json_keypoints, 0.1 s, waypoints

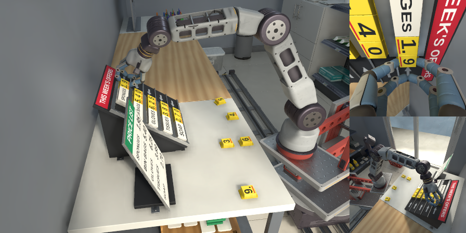R 962 -348 203, 37 -52 -77, 76 -30 58, 32, tips 18 -24 146, 18 24 147, -18 7 142, -18 -8 141. Base. Camera 1222 575 629, -38 -75 -55, -88 47 -4
{"arm": {"points": [916.8, -285.2, 295.5, 941.9, -340.0, 188.5, 981.4, -355.7, 218.4], "thumb": [18.1, -23.5, 146.3], "index": [18.4, 24.5, 146.6], "middle": [-18.4, 7.2, 141.7], "ring": [-18.4, -7.8, 141.4]}, "base": [0.0, 0.0, 0.000]}

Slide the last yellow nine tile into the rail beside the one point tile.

{"arm": {"points": [917.2, -284.2, 297.0, 941.0, -338.0, 189.0, 982.0, -354.6, 219.8], "thumb": [18.2, -23.7, 146.1], "index": [18.4, 24.9, 146.4], "middle": [-18.4, 9.3, 141.7], "ring": [-18.4, -9.3, 141.4]}, "base": [0.1, 0.3, 0.001]}
